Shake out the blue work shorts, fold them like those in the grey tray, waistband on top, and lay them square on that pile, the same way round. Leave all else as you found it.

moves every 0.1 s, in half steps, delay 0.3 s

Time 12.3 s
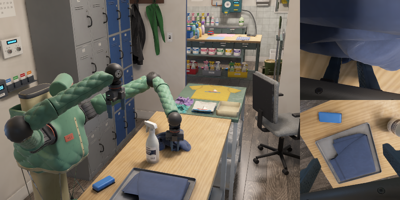C520 R453656621500600500546500589110e351643558 L532753694500600500599500487020e499668813

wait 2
L496502503500500500491
L496504503500500500491
L498502500500500500491
L498502500500500502494
L498504500500500502495
L496504501500500500495
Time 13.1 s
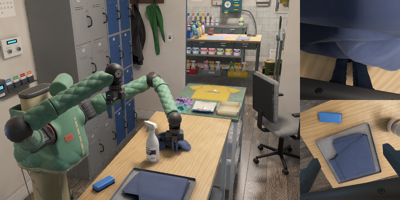C520 R453656621500600500546500589110e351643558 L532753694501600500599499487011e499668813

L496502501
hold
hold
hold
L498504500500500502490
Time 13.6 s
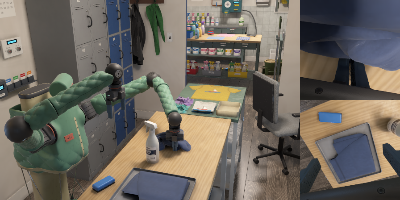C520 R453656621500600500546500589110e351643558 L532753694501600500599499487005e499668813

hold
L498502500
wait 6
L498474500
L498448500498500500500
L498430498e493480497
